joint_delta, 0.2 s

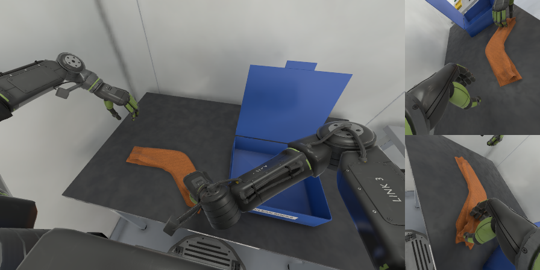R joints 81 7 -110 131 30 -81 94, 271 81 828, 2 1 -100, 77 64 2, 47, tips 15 16 125, 21 78 125, 4 78 125, -12 78 122, -28 80 109. L joints 98 68 -103 71 131 -78 -81, 481 410 931, 0 0 -100, -21 98 0, 41, tips 15 -19 125, 21 -75 125, 4 -75 125, -13 -75 122, -28 -78 109. Torso joints 375. Base. Head 11 49. Camera 99 18 1341, 64 13 -75, 20 -98 0

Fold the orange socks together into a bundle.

R481501482488474508502499t500500500i500500500m500500500r500500500l500501500 L500500500500499501501499t500500500i500501500m500500500r500500500l500500500 B500500500 E499500
